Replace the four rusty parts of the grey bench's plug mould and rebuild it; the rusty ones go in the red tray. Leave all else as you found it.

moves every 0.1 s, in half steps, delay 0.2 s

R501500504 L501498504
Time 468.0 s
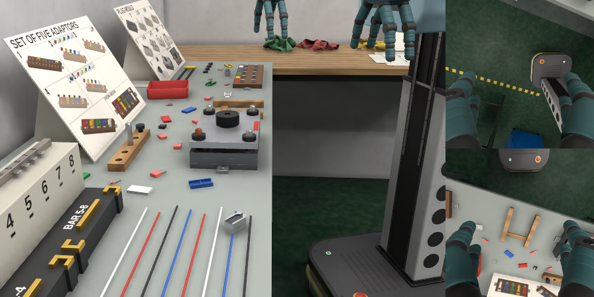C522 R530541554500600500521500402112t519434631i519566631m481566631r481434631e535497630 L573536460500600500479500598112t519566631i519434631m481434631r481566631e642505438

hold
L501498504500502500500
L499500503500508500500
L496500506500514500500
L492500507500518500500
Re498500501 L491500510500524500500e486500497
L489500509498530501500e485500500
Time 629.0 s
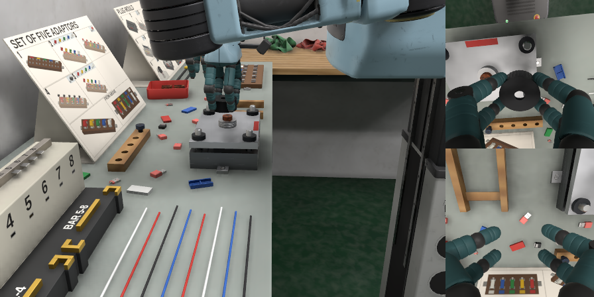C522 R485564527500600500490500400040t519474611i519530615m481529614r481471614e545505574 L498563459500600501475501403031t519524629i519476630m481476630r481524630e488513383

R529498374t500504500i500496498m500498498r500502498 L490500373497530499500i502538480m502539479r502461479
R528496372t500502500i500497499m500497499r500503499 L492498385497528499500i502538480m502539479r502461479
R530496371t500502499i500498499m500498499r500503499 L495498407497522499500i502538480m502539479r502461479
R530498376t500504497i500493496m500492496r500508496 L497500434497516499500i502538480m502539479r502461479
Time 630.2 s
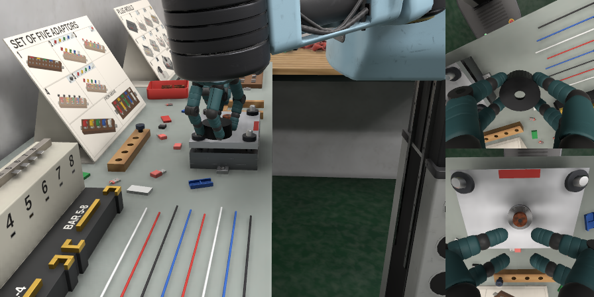C522 R495572481501600500490500400024t519480609i519520609m481520609r481480609e515511554 L496563429500600500452499412031t519524630i519476630m481476630r481524630e499511353

Li502538479m502539478r502461478
Li502538479m502539478r502461478
R502500499 Li502538479m502539479r502461479
Li502538479m502539479r502461479
Li502538479m502539478r502461478
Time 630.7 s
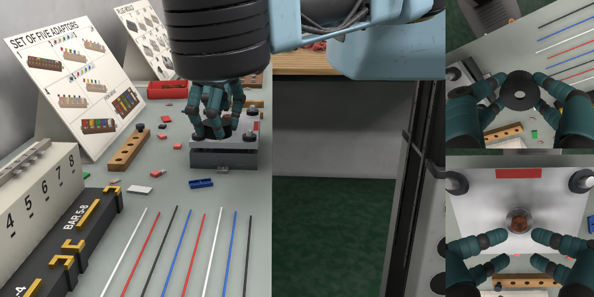C522 R495573481500600500490500400024t519480609i519520609m481520609r481480609e516512554 L496563429500600500452499412031t519524630i519476630m481476630r481524630e499511353

Li502538479m502539478r502461478
R503500501 Li502538479m502539478r502461478
L503498501i502538479m502539478r502461478
Li502538479m502539478r502461478
Li502538479m502539478r502461478
Li502538479m502539478r502461478
Li502538479m502539478r502461478
Li502538479m502539478r502461478
R503500501 Li502538479m502539478r502461478
R503508501 Li502538479m502539478r502461478
R503516501 Li502538479m502539479r502461479
R503526501 Li502538479m502539479r502461479
R503530501 Li502538479m502539478r502461478
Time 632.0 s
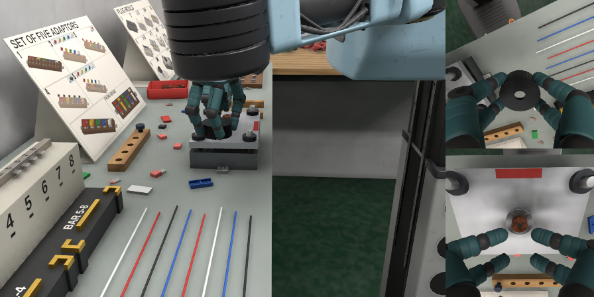C522 R496574481500600500490500400024t519480609i519520609m481520609r481480609e516512554 L496563429500600500452499412031t519524630i519476630m481476630r481524630e499511353

R502528499 Li502538479m502539478r502461478
R502522499 Li502538479m502539478r502461478
R502514499 Li502538479m502539479r502461479
Li502538479m502539479r502461479
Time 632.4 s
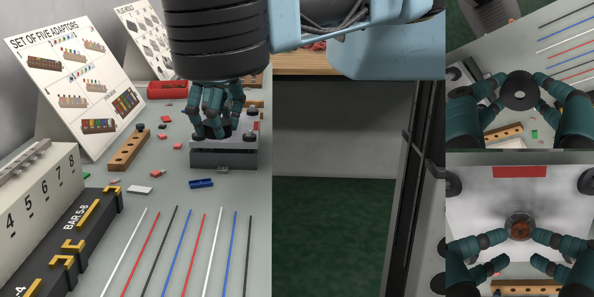C522 R496579481500600500490500400024t519480609i519520609m481520609r481480609e516515554 L496563429500600500452499412031t519524630i519476630m481476630r481524630e499511353

Li503538479m502539478r503461478
Rt500504501i500496501m500495500r500505500 Li503538479m503539478r503461478
Li503538479m503539478r503461478
Rt500504501i500496501m500495500r500505500 Li503538479m503539479r503461479
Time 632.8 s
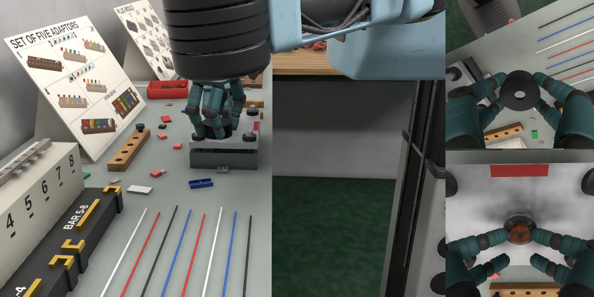C522 R496580481501600500490500400023t519481609i519520608m481520609r481480609e516515554 L496563429500600500452499412031t519524630i519476630m481476630r481524630e499511353

Rt500501499i500497499m500497498r500504498 Lt498477492i503538479m503539479r503461479
Rt500506495i500489492m500490492r500510492 Li503538479m503539479r503461479
Rt500511491i500483486m500485486r500516486 Li503538479m503539478r503461478
R503500501i500484488m500487489r500513489 Li503538479m503539478r503461479
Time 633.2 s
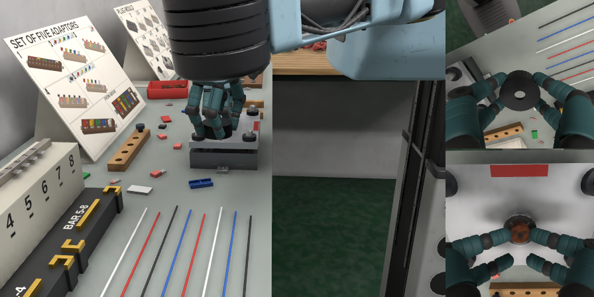C522 R496580481501600500490500400017t519483608i519517608m481514607r481487608e516515554 L496563429500600500452499412032t519524630i519476630m481476630r481524630e499511353

R503490501t500511494i500484490m500492496r500508495 Li503538479m503539478r503461479
R503480501t500509495i500486491m500497500r500503500 Li503538479m503539478r503461479
R503472501t500507498i500489495m500500503r500500503 Li503538479m503539478r503461479
R503472501t500506497i500490494m500501502r500499502 Li503538479m503539478r503461479
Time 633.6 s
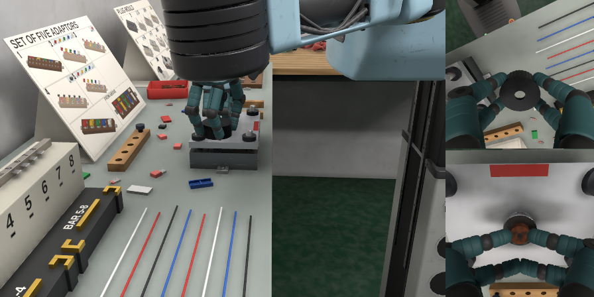C522 R495579481500600500490500400015t519485607i519516608m481506602r481494602e516514554 L496563429500600500452499412032t519524630i519476630m481476630r481524630e499511353

R502478499t500505497i500491495r500499501 Li503538479m503539478r503461479
Rt500505497i500492495m500502501r500498501 Li503538479m503539478r503461479
Rt500504498i500493496m500503502r500497501 Li503538479m503539478r503461479
Ri500494497r500497502 Li503538479m503539478r503461479
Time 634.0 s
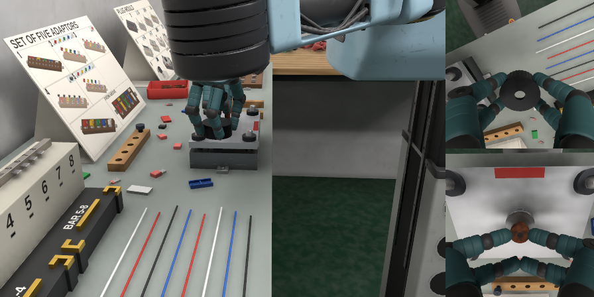C522 R496575481500600500490500400016t519484608i519516608m481507604r481493604e516513554 L496563429500600500452499412032t519524630i519476630m481476630r481524630e499511353

Rt500503499 Li503538479m503539478r503461479
Rt500504498 Li503538479m503539478r503461479
R503494501 Li503538479m503539478r503461479
R503486501 Li503538479m503539478r503461479
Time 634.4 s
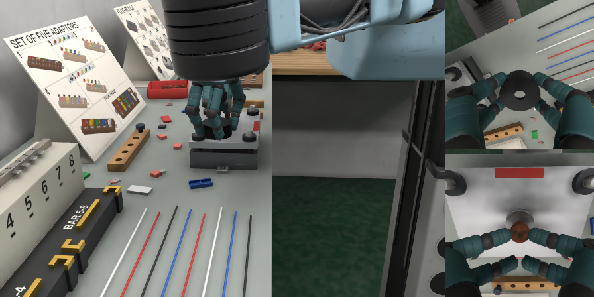C522 R496575481500600500490500400017t519484609i519517609m481510606r481490606e516513554 L496563429500600500452499412032t519524630i519476630m481476630r481524630e499511353

R501470502 Li503538479m503539478r503461479
R500456504 Li503538479m503539478r503461479
R496452517 Li503538479m503539478r503461479
R492460538500498500500 Li503538479m503539478r503461479
